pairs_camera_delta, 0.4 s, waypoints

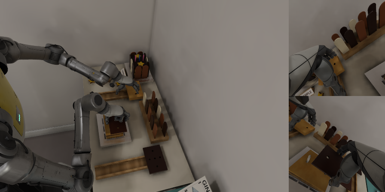R -154 132 1129, -8 66 75, 96 -15 23, 85, tips 10 0 134, 26 101 136, 7 101 135, -11 46 61. L -111 -20 1329, -9 65 75, -97 13 -22, 104, tips 8 15 130, 25 -118 132, 7 -118 132, -11 -118 129. Base. Camera 1105, 8 -65 -75

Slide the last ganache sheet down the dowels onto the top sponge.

R: position x=-27 y=-35 z=+31 rotation rx=+0.2 ry=-0.1 rz=+0.0 grip=-16 thumb thumb_x=-4 thumb_y=+7 thumb_z=+0 index index_x=+0 index_y=-2 index_z=+0 middle middle_x=+0 middle_y=-3 middle_z=+0 ring ring_x=+0 ring_y=+0 ring_z=+0 | L: position x=+39 y=-42 z=+65 rotation rx=+1.1 ry=-0.4 rz=-0.6 thumb thumb_x=+0 thumb_y=+0 thumb_z=+0 middle middle_x=+0 middle_y=+0 middle_z=+0 ring ring_x=+0 ring_y=+0 ring_z=+0 | base forward=+0 left=+0 turn_left=+0.0
